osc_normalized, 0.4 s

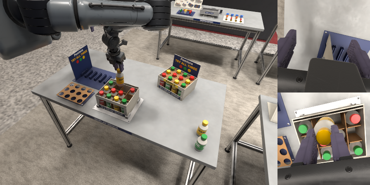R 392 -152 250, 24 5 -97, 23 -97 0, 27. L 576 392 284, 7 0 -100, 32 -95 2, 94. Base. Camera -164 -766 826, 56 46 -68, 64 -77 1

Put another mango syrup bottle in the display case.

[-0.025, 0.091, -0.064, -0.002, 0.002, 0.028, 1.00, 0.000, 0.000, 0.000, 0.000, 0.000, 0.000, -1.00, 0.000, 0.000, 0.000]
